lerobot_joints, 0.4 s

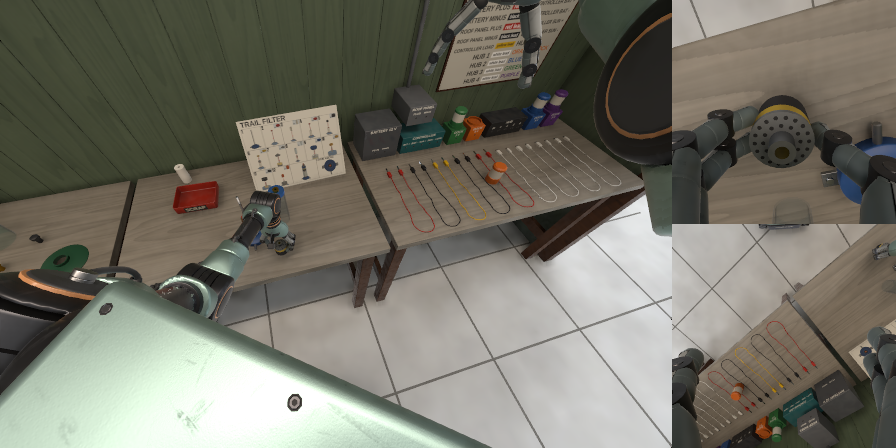R joints 112 -20 5 8 -115 -68, 623 -20 670, 0 0 -100, 0 100 0, 126, tips 0 -75 146, 12 74 147, -12 74 147. L joints 18 18 60 17 -79 -79, 497 392 60, 0 0 -100, -35 94 0, 38, tips 0 28 145, 12 -28 146, -12 -27 146. Torso joints 894. Base. Camera 123 28 865, 54 21 -81, 37 -93 0
{"right_j1.pos": 111.5, "right_j2.pos": -19.9, "right_j3.pos": 4.5, "right_j4.pos": 7.8, "right_j5.pos": -114.7, "right_j6.pos": -68.1, "right_grip.pos": 100, "right_thumb_x.pos": 0.0, "right_thumb_y.pos": -74.9, "right_thumb_z.pos": 145.6, "right_index_x.pos": 11.5, "right_index_y.pos": 73.6, "right_index_z.pos": 146.7, "right_middle_x.pos": -11.5, "right_middle_y.pos": 73.6, "right_middle_z.pos": 146.7, "left_j1.pos": 18.5, "left_j2.pos": 17.7, "left_j3.pos": 59.5, "left_j4.pos": 17.2, "left_j5.pos": -79.3, "left_j6.pos": -78.8, "left_grip.pos": 30, "left_thumb_x.pos": 0.0, "left_thumb_y.pos": 27.6, "left_thumb_z.pos": 145.2, "left_index_x.pos": 11.5, "left_index_y.pos": -27.6, "left_index_z.pos": 146.2, "left_middle_x.pos": -11.5, "left_middle_y.pos": -26.9, "left_middle_z.pos": 146.0, "t1.pos": 893.5, "forward.pos": 0.0, "left.pos": 0.0, "turn_left.pos": 0.0}

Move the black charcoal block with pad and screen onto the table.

{"right_j1.pos": 111.8, "right_j2.pos": -19.9, "right_j3.pos": 4.1, "right_j4.pos": 7.9, "right_j5.pos": -114.5, "right_j6.pos": -68.1, "right_grip.pos": 100, "right_thumb_x.pos": 0.0, "right_thumb_y.pos": -74.9, "right_thumb_z.pos": 145.6, "right_index_x.pos": 11.5, "right_index_y.pos": 73.6, "right_index_z.pos": 146.8, "right_middle_x.pos": -11.5, "right_middle_y.pos": 73.6, "right_middle_z.pos": 146.8, "left_j1.pos": 20.7, "left_j2.pos": 16.5, "left_j3.pos": 50.8, "left_j4.pos": 16.2, "left_j5.pos": -72.8, "left_j6.pos": -81.3, "left_grip.pos": 18, "left_thumb_x.pos": 0.0, "left_thumb_y.pos": 14.7, "left_thumb_z.pos": 141.9, "left_index_x.pos": 11.5, "left_index_y.pos": -16.9, "left_index_z.pos": 143.5, "left_middle_x.pos": -11.5, "left_middle_y.pos": -18.3, "left_middle_z.pos": 144.1, "t1.pos": 893.6, "forward.pos": -0.1, "left.pos": -0.1, "turn_left.pos": 0.0}
